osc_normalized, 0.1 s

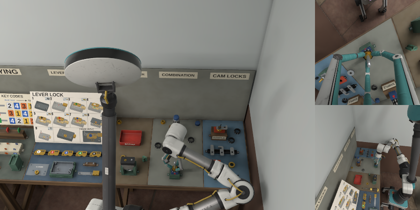R 489 -209 81, 3 2 -100, 76 64 3, 23, tips 0 -15 200, 17 10 199, -16 10 200. Base. Camera -489 -403 1668, 64 18 -74, 23 -97 -3

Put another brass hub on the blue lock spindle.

[0.002, 0.000, 0.111, 0.000, 0.000, 0.000, 0.53, 0.000, -0.043, 0.000, 0.032, 0.015, -0.001, -0.032, 0.015, 0.000, 0.000, 0.000, 0.000]
